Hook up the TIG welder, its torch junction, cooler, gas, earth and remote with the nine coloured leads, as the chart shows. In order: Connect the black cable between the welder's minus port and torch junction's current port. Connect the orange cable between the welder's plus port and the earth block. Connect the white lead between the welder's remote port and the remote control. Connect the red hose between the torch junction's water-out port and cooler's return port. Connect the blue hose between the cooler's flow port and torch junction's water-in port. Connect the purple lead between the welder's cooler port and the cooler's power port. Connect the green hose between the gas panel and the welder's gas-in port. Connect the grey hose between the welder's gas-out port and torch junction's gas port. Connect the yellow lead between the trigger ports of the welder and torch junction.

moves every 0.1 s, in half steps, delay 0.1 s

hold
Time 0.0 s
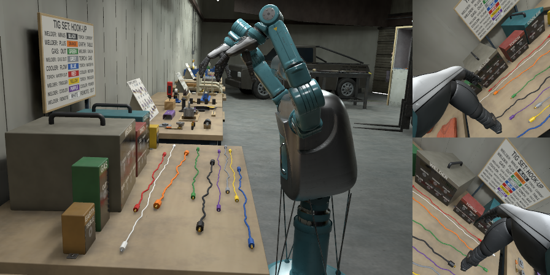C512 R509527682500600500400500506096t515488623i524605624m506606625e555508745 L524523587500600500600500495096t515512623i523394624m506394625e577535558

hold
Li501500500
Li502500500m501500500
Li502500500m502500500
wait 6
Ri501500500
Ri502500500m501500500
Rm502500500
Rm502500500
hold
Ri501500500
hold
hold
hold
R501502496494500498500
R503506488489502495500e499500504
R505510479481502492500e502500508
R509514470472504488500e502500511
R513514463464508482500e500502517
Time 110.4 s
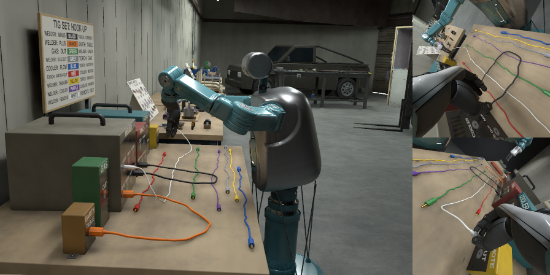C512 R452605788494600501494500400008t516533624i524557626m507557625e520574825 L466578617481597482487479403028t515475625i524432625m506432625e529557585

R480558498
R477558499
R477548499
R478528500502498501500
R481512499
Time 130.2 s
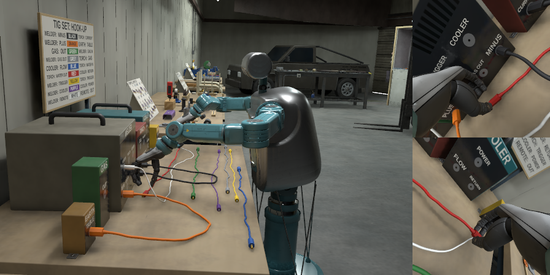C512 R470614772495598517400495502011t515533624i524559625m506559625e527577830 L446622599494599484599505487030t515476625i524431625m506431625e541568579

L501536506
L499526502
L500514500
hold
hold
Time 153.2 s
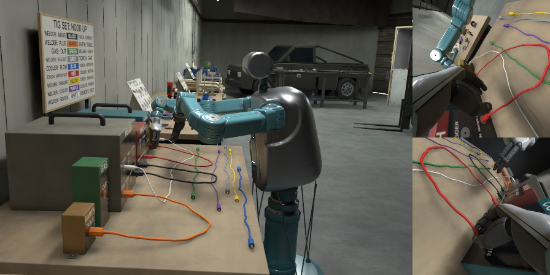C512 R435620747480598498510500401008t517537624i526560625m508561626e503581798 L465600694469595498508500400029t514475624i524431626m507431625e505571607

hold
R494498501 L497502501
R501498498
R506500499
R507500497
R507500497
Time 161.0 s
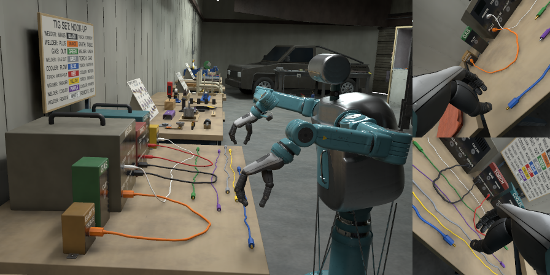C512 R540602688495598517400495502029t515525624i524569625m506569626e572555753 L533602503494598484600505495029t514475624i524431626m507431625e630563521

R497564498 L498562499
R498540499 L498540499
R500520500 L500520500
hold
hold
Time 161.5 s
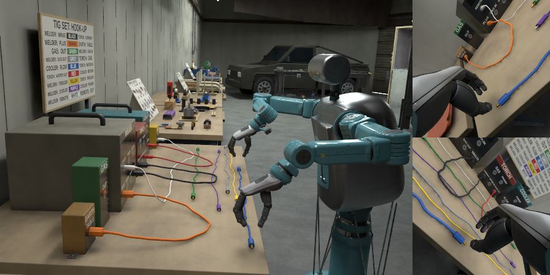C512 R539614688495598517400495503029t515525624i524569625m506569626e571563753 L533614503494598484600505495029t514475624i524431626m507431625e630564521

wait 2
R501514503t500501500m500498499 L500514507
R501530506t500506499i500498500m500496499 L501530516
R501548506t500501500i500500501m500499500 L501548523501498498500
R501556506t500506499i500497500m500497499 L500556524
R501554503t500499500i500499500m500501500 L500554517
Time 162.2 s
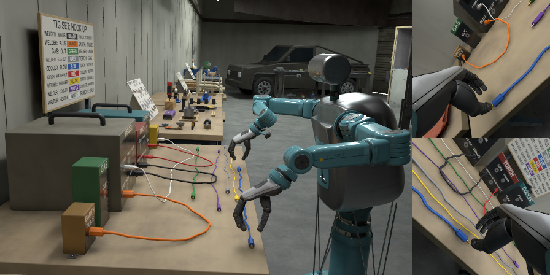C512 R539620689495598517400495503024t515528624i524568625m506567625e571567753 L533620505494599484600505496029t514475624i524431626m507431625e630564521

R499540497m500501500e498514496 L500540507
R500524486m500501501e493508485 L501524503
R499510477t500498501e489506478 L500512500
R499506473 L500506500
R500504476
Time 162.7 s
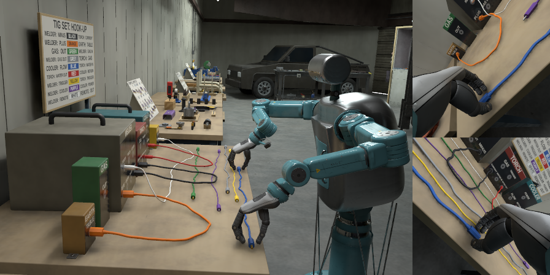C512 R539629687495598517400495503025t515527624i524567625m506567626e570571751 L533629508495599484600505496029t514475624i524431626m507431625e629565521

R500502486 Lt501500500
Rt501500500 L500502500
hold
Lt501501500
hold
Rt502500500
Lt502501500i499501499
Rt501505500i500495500m500494500 Lt501496500i499507499m500505500
Li500506500
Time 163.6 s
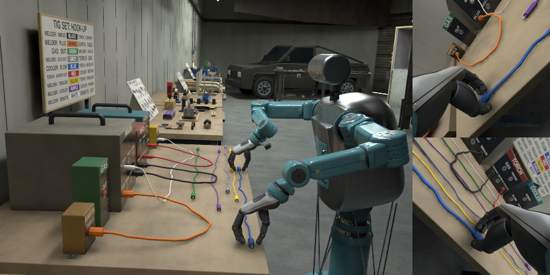C512 R539629684495598517400495503025t514527624i524567625m506567626e569572748 L533629508495599484600505496029t514475624i524431626m507431625e629565521

Rt501505500i500494500m500494500 Lm500505500
Rt501505500i500494500m500494500 Lt500496500i500504500m500505500
Rt501505500i500494500m500494500 Lt500496500i500506500m500505500
Rt500501500m500499500 Lt500495500m500505500
Rt501509497i499497498m500496497 Lt500495500i500506500m500505500
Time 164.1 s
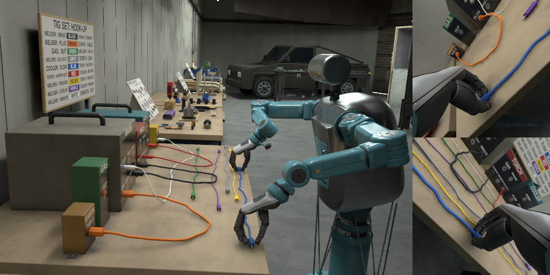C512 R539629684495599517400495503013t515531625i524559626m506559626e569572748 L533629508495599484600505496017t515471624i524440626m507439625e629565521

Rt502516495i498494497m500493496 Lt501500500i500501500m499505500
Rt503522492i498492496m499491495 Lt501495499i499503499m499502499
Ri499491497 Lt502486496i498506497m499504497
Rm499491496 Lt502479493i498509496m500507496
Rt502520493i498490497 Lt502479492i498509496
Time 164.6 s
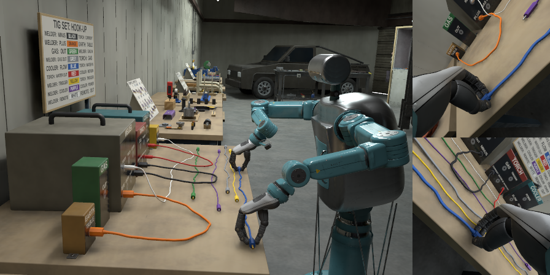C512 R539629684495599517400495503010t515533624i524558625m506558625e569572748 L533629508495599484600505496012t515469625i524442626m506442625e629565521

R498494499m500490496 L500494500t502480493i498510497m499508496
R499480497 L499480502m499509496
R499470497 L499470502
R501470498 L501470503
R501480498 L501478503
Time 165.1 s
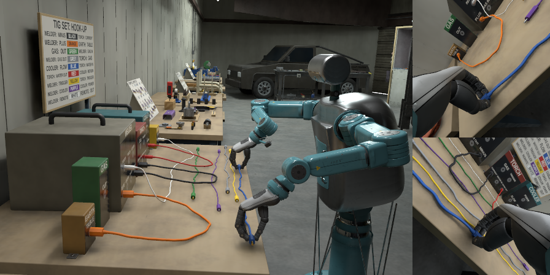C512 R539626683495598517400495503010t515533624i523558626m507558625e568570748 L533626508495599484600505496011t515468624i523442626m506442625e630565521

R501490498
hold
hold
hold
R498486499 L500484500
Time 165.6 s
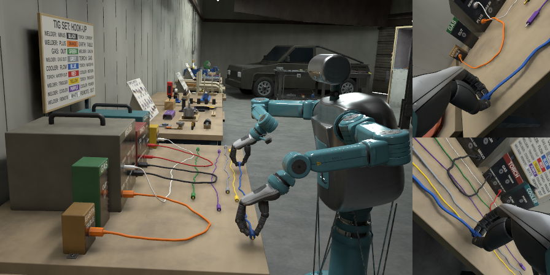C512 R539623683495598517400495503010t515533624i523558626m507558625e568569747 L533623508495599484600505496011t515468624i523442626m507442625e630564521

R498466496 L501466503
R499442494e499462494 L501442506
R500424493e499452494 L500422507
R498408492e501440491 L499408509
R498400492e506426492 L500402510
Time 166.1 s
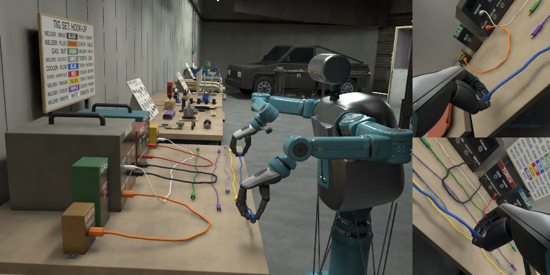C512 R539610682495598517400495503010t515533624i523558626m507558625e568562747 L533609510495599484600505496011t515468624i523442626m507442625e631563521

R500396490e511416491 L500398510
R501398488e518410488 L500398510
R500406490e518424488 L499406509
R500420493e514448490 L500420507e478506504
R499442494e513462492 L501444506
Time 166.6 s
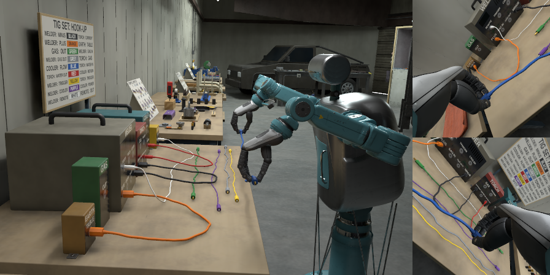C512 R539584679495598517400495503010t515533624i523558626m507558625e571541744 L533583512494599484600505496011t515468624i523442626m507442625e627563521

R499462497e511472495 L499462504
R501482498e507484497 L499482502
hold
L500500500
hold
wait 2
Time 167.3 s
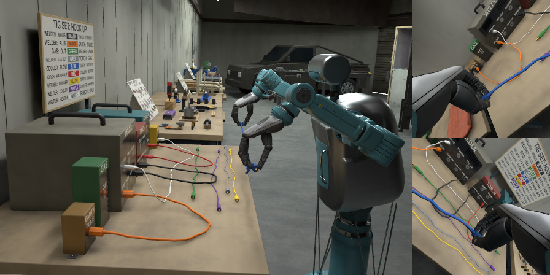C512 R539577678495598517400495503010t515533624i523558626m507558625e574535743 L533577513495599484600505496011t515468624i523442626m507442625e623563522

R497500501
L497500501
R497502501
hold
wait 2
Lt501481494i499511496 B503499500
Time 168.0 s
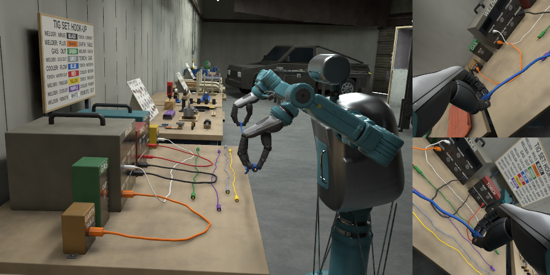C512 R538577679495598517400495503010t515533624i523558626m507558625e574535743 L533577513495599484600505496011t515468624i523442626m507442625e622563522

B511497500
R499500502 B522494500
B534491500
B543488500
B551486501
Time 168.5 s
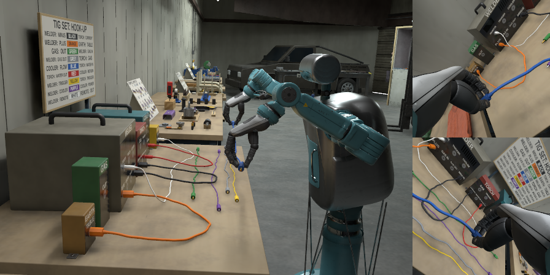C512 R527577682495598517400495503010t515533624i523558626m507558625e565535746 L522577516495599484600505496010t513468624i525443626m507442625e614563525

B556485501
B559484500
B560484500
B559484500
B556485500
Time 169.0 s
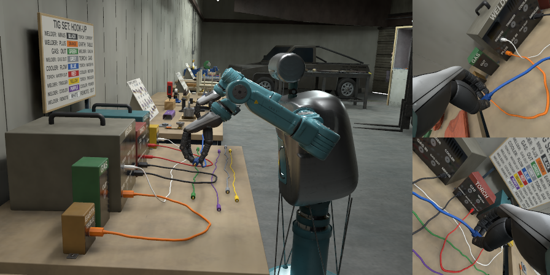C512 R495577692495598517400495503010t515533624i523558626m507558625e533535755 L490577526495599484600505496010t513468624i525443626m507442625e583563534

Lt504481494i497510496 B550486501
L503500499 B542489501
B533491500
R503498499500500500500 B522494500
B511497500
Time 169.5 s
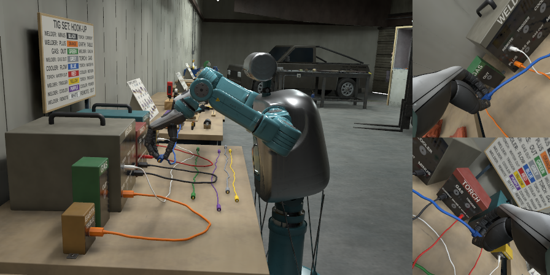C512 R471577699496599517400495503010t515533624i523558626m507558625e507535763 L466577534495599484600504496010t514468624i524443626m507443625e557563542

R504498498
hold
hold
hold
hold
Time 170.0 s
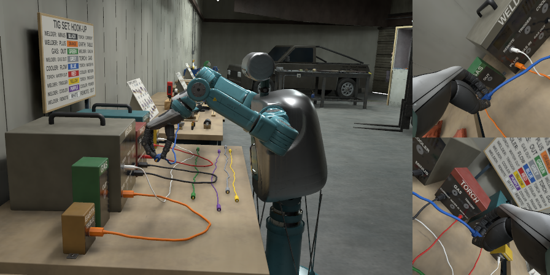C512 R470577700496599517400495503010t515533624i523558626m507558625e505535764 L465577534495599484600505496010t514468624i524443626m507443625e554563543

hold
hold
hold
R501498503500496500500 L502500518500506500500
R501498506500488500500 L503498541500512500500
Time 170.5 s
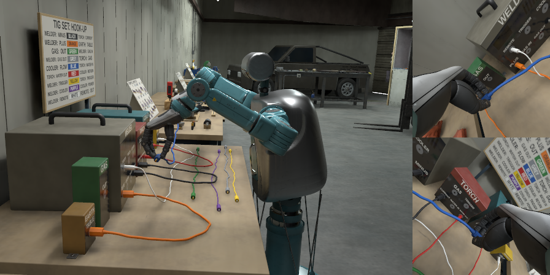C512 R470577700496598517400495502010t515533624i523558626m507558625e505535764 L465577534495599484600505496010t514468624i524443626m507443625e554563543

R502498511500480500500 L505496567500518500500
R500496514500476500500 L507496589500524500500
R500494517501472498500 L508496605499530497500
R502494518501470498500 L509494611499532497500
R502496518499468497500 L510494613501532498500
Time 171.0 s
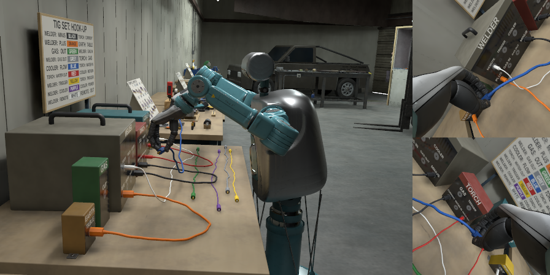C512 R470576703493598516402496482010t515533624i523558626m507558625e507538771 L466576556492598485597504475010t514468624i524443626m507443625e555563543

R500494517498468499500 L510496613501532498500
R500496517500468500500 L508494612501532498500
R500496517501468498500 L508494612501532498500
R502494518501470498500 L508494612501532498500
R502494518498470499500 L508494612500532500500e442498518
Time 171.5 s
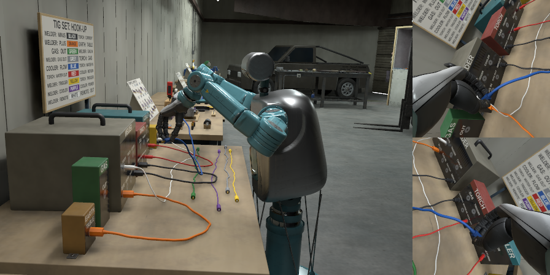C512 R470574708489598514411497454010t515533624i523558626m507558625e511543782 L469574586489599487585503448010t514468624i524443626m507443625e546564545

R500494517498468499500 L510496613500532500500i497511496m499508497
R500494517501468498500 L510494613501532498500
R500496517501468498500e519510525 L508496612501532498500
R500496517501468498500 L508496612501532498500
R502494518500470500500 L510494613501532498500
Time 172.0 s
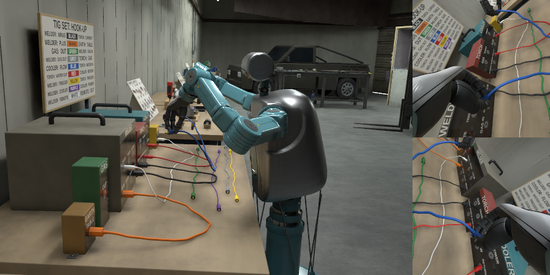C512 R470573712487599511429498430010t515533624i523558626m507558625e516547789 L471573617486599490566502425010t514467624i523442626m506443625e528565552

R502494518498470499500 L508494612500532500500e425492556
R501496520499468497500 L508496612500532500500e428488562
R500496517501468498500 L508494612501532498500e431488569
R500496517501468498500 L508494612501532498500e435490574
R498498518501468498500 L505498613500532500500e440490580
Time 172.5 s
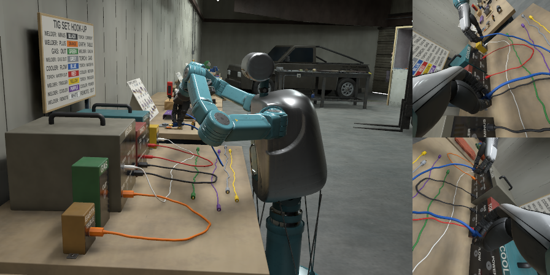C512 R470572717485599507452499412010t515533624i523558626m507558625e519551794 L473572647485599494542501409010t514467624i523442626m506443625e508563567

R488510518500468500500 L496512609500532500500
R473528518500468500500 L481530598501534498500
R454552517501472498500 L459556574501530498500
R440572513501476498500 L442574550500526500500
R433582510501478498500 L432584528500522500500
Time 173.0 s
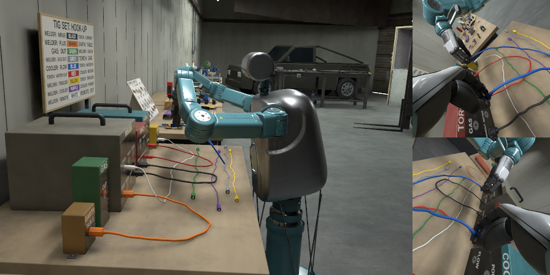C512 R463579721485599503478499403010t515533624i523558626m507558625e518557794 L468580672485599498514500401010t514467624i523442626m506443625e495565588

R433584510502480501500 L432586518502518501500
R437580507502484501500 L436582512502516501500
R444570508500486500500e474528470 L443574509500514500500
R458552505500490500500e480516476 L457556509500510500500
R473532504502494501500 L474534506499506502500
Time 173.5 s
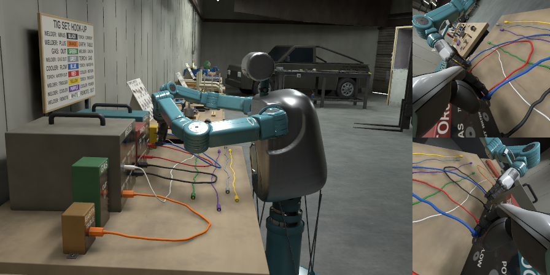C512 R447600724486599500494500400010t515533624i523558626m507558625e510567786 L451601676486599500498500400010t514467624i523442626m506443625e492576596

R489514502 L489514502
L496502499
R500500500499500502500 L500500500502500501500
hold
hold
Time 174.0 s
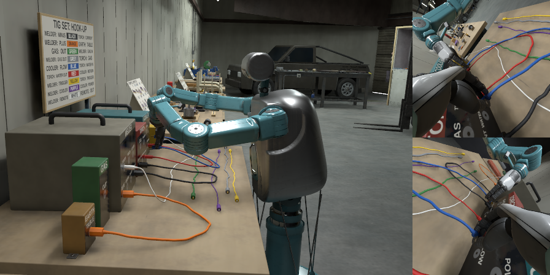C512 R444603724485599500496500400010t515533624i523558626m507558625e508568784 L449604677485599501496500400010t514467624i523442626m506443625e492579599

hold
hold
hold
R503498499 L503498499i498512495
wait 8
L497514501
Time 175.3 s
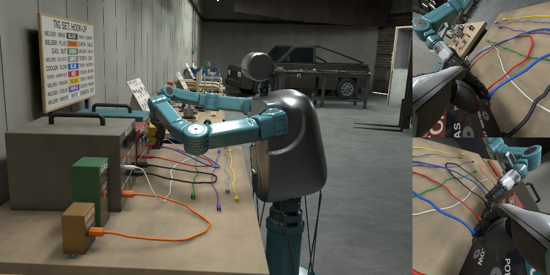C512 R445603724485599500496500400010t515533624i523558626m507558625e509569785 L449604677485599501496500400010t514468624i523443626m506443625e492579598

L492530502
L486548503
L483560503e503520507
L481558504
L481546504
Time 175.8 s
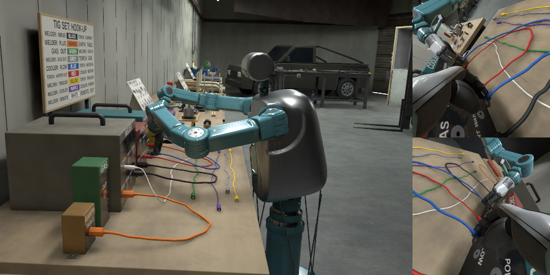C512 R445603724485599500496500400010t515533624i523558626m507558625e509568785 L446613677485599501496500400010t514468624i523443626m506443625e492583599

L482528502
L481512499
L483502500500500500500
L487500501
Rt502519493i499491496m498490495 L490498500t502481494m500507497
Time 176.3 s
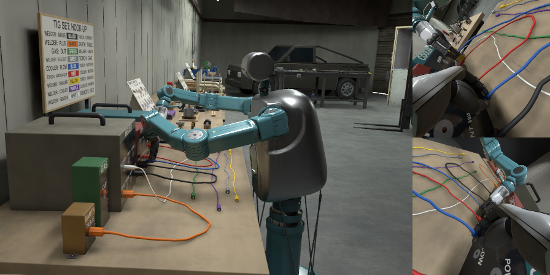C512 R445603724485599500496500400010t515533624i523558626m507558625e509568785 L441620678485599501496500400010t515468624i523442626m506443625e492585603

hold
hold
Lt499482493
Ri499492497m500491496
L499502497
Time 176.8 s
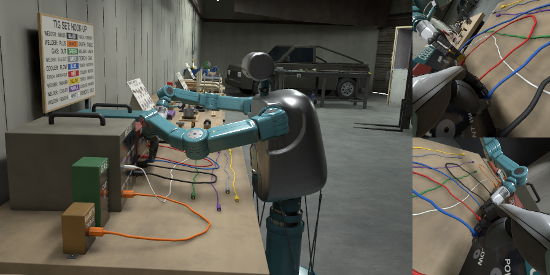C512 R445603724485599500496500400010t515533624i524558625m505558625e509568785 L441620678485599501496500400010t516467624i523442626m507443625e492584603

L507502497
L510502500
hold
hold
hold
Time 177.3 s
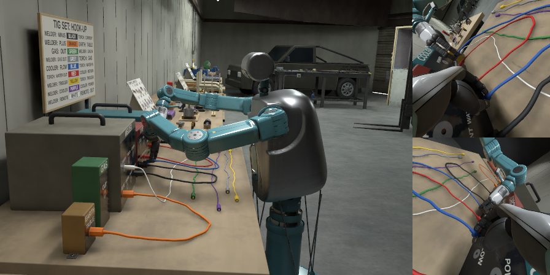C512 R445603724485599500496500400010t515533624i525558625m506558625e509568785 L442620678485599501496500400010t514467624i523443625m507443625e492585602

L510498490503500499500
L518498481506500502500
L523514477508500503500
L525530478
L519532484503500499500
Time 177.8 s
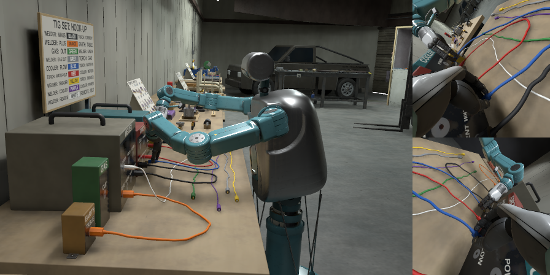C512 R445603724485599500496500400010t515533624i525558625m506558625e509568785 L445621675484599504496504400010t513467624i523443625m507443625e495588596

L511524491
L505514496
hold
hold
hold
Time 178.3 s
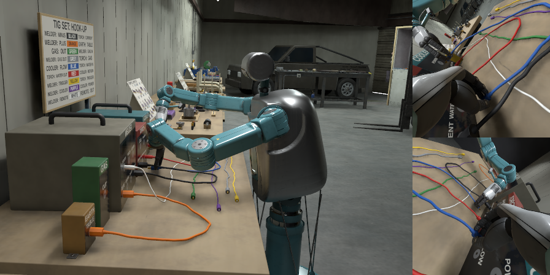C512 R445603724485599500496500400010t515533624i525558625m506558625e509568785 L448626672484599505496505400010t513467624i523443625m507443625e497591592

L500504500t502486496i499509496m499505497
L500510500t501490497i500508497m499504498
L500516500t501492498i500506498m500503499
L500516500t501493498m500502499
L500514500t501494499i499504499
L500514500
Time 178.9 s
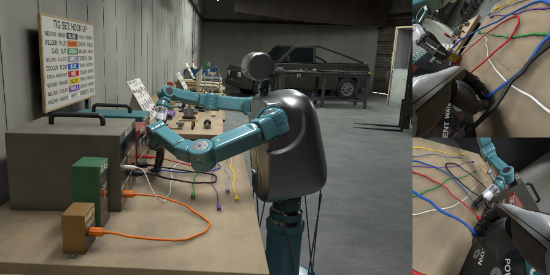C512 R445603724485599500496500400010t515533624i525558625m506558625e509568785 L448629672484599505496505400011t513468624i525443625m506442625e498592593

Lt502494499i499503499m500501500
Lt502494499
L498508499m500500501
L498504499t502494499
hold
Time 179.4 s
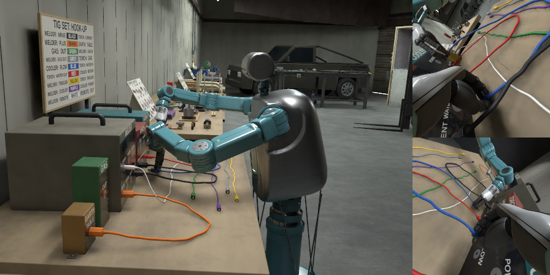C512 R445603724485599500496500400010t515533624i525558625m506558625e509568785 L448629673484598506496505400012t513470625i524444625m506442625e498593593

L500504500t502495499i499502499
hold
hold
Rt502519494i498491497 Lt502493498i499503499m500501500
L498502499t503487496i499506498m500504499
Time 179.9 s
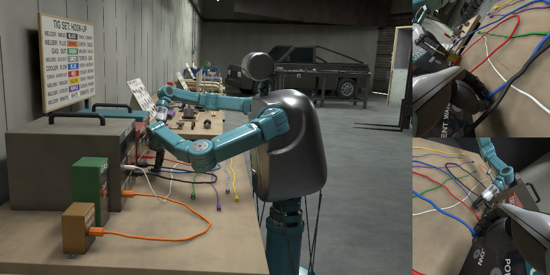C512 R445603724485599500496500400010t515533624i525558625m506558625e509568785 L448629673484598505496505400012t513469625i524443625m506442625e498593593

L500490500t504480494i498509497m500507497
L502472501t504480494i498510497m499508497
L508446503i498511496
L516426501t503482494e491462489
L524412500i498512495e491454484
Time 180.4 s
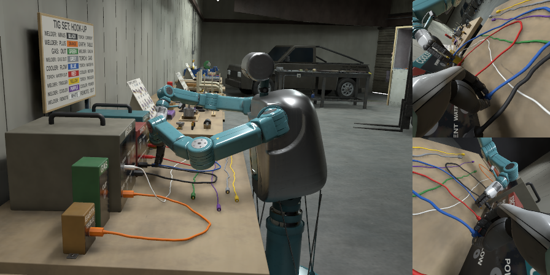C512 R445603724485599500496500400011t515532624i525558625m506558625e509568785 L449621673484599505496505400010t514467624i524442626m506442625e497590593

L532406500499498502500
R499500502 L534400499
L537400499499500502500
L539402500499498504500
L544406503498496506500
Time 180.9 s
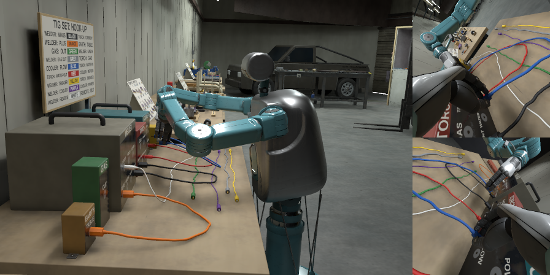C512 R444603724485599500496500400011t515532624i525558625m506558625e508569785 L458595673482598505497504400009t514467624i524443625m506443625e495578590

L552410506498492511500
L554420510497490515500
L540454513496488519500e500456500
L516496516495488521500
R498500499 L482538512495492514500
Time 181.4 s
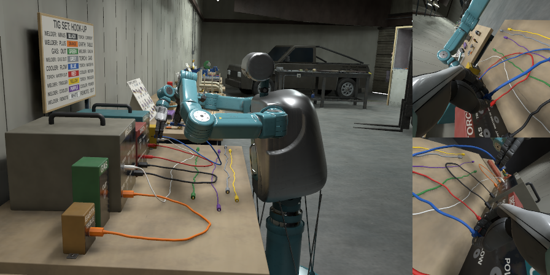C512 R445603724485599500496500400011t515532624i525558625m506558625e508569785 L469577675468595500505501400009t514467624i524443625m506443625e494565589

L456564508498496506500
L441578505501498503500
R500500500 L437580503501498503500
L443576502
L450566502499500502500
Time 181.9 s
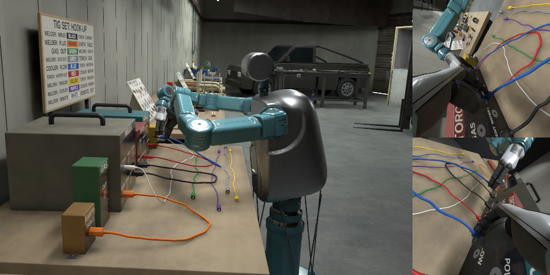C512 R444603724485599500496500400011t515532624i525558625m506558625e508569784 L456595677463593497509500400009t514467624i524443625m506443625e494573590

L463548501
L477530501501500503500
L489514502
hold
L500500500
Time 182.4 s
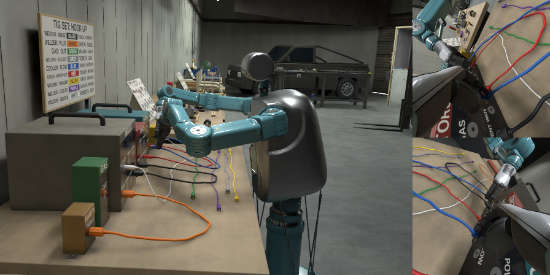C512 R444603724485599500496500400011t515532624i525558625m506558625e508569784 L449604677462592497509500400009t514467624i524443625m506443625e494579592

hold
L500500500500498500500
L500500500
hold
Ri497490496
hold
L498506499499502497500
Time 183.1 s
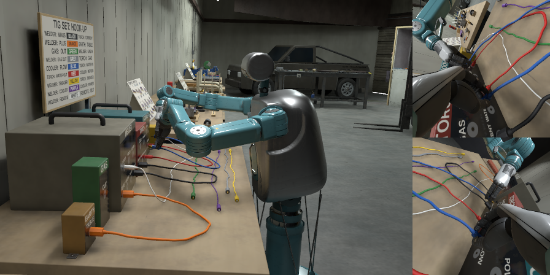C512 R444603724485599500496500400011t515532624i524558625m506558625e508569784 L449604677462592496510500400009t514467624i524443625m506443625e494579592

L493518500500502493500
L489532502500504486500
L486546503500506478500
L482552502503508475500
L479552502503506475500
